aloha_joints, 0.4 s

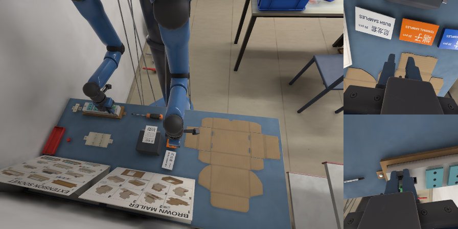R joints -20 -15 118 0 -104 -1, 325 -128 64, 0 0 -100, 36 -93 0, 11. L joints 25 -13 126 0 -113 -95, 316 325 112, 0 0 -100, -94 -35 0, 24. Torso joints 744. Base. Camera 504 496 921, -34 -30 -89, -50 86 -10
[0.436, -0.232, 2.199, 0.001, -1.968, -1.652, 0.25, -0.342, -0.257, 2.068, 0.001, -1.814, -0.024, 0.12, 0.744, 0.000, 0.000, 0.000]

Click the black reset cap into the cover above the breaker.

[0.436, -0.232, 2.199, 0.000, -1.968, -1.651, 0.25, -0.344, -0.257, 2.062, 0.000, -1.809, -0.023, 0.28, 0.744, 0.000, 0.000, 0.000]
